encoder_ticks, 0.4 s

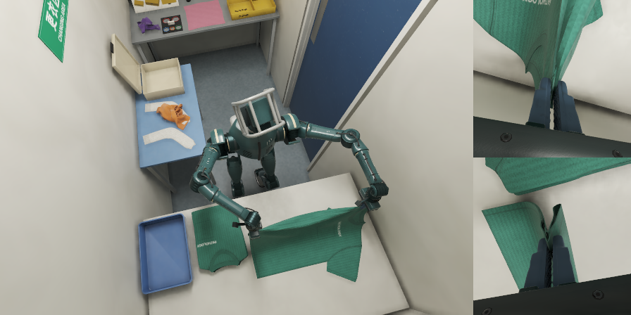R joints 123 24 -120 80 -64 76 -43, 554 -138 207, 16 0 -99, -99 0 -16, 4. L joints 118 55 -115 62 103 -87 -86, 555 470 206, 16 0 -99, -99 1 -16, 6. Torso joints 317. Base. Camera 671 -212 1505, -39 6 -92, 22 97 -3
3451,2319,678,2955,1317,2909,1557,4,3391,2678,744,2759,3224,1060,1069,6,317,0,0,2048

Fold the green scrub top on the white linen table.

3515,2339,679,2997,1325,2916,1575,0,3471,2704,720,2808,3228,1046,1088,7,317,0,0,2048
